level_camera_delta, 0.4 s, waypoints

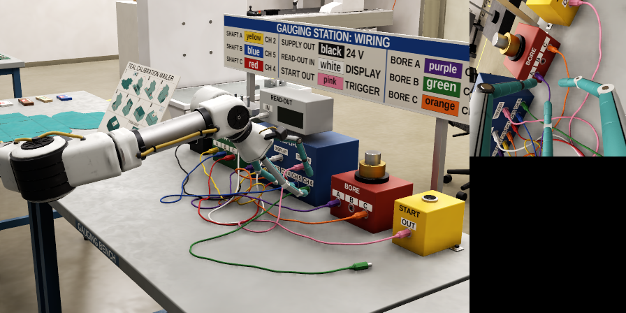R 145 481 1419, 65 67 36, -60 74 -31, 43, tips 0 -28 199, 24 14 199, -24 14 199. Base. Camera 1447, 0 28 96, 100 1 0

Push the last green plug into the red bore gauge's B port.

R543530338493508513499i500500500m499500500 B500500500
